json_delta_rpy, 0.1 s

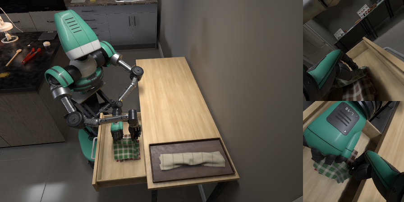R 573 -151 851, 27 -37 -89, -53 71 -46, 1, tips 16 37 125, 21 53 127, 3 51 126, -13 47 122, -27 49 109. L 483 -219 852, 22 -30 -93, -55 75 -37, 1, tips 12 -33 125, 22 -48 125, 6 -52 127, -13 -49 122, -28 -49 110. Base. Camera 1042 -656 1863, -38 60 -70, 84 54 0

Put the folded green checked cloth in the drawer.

{"right": {"position": {"x": -3.1, "y": 3.3, "z": -4.0}, "rotation": {"roll": -0.3, "pitch": -0.1, "yaw": 0.2}, "grip": 0.00}, "left": {"position": {"x": -2.6, "y": 3.3, "z": -3.6}, "rotation": {"roll": -0.4, "pitch": -0.5, "yaw": 0.1}, "grip": 0.00}}
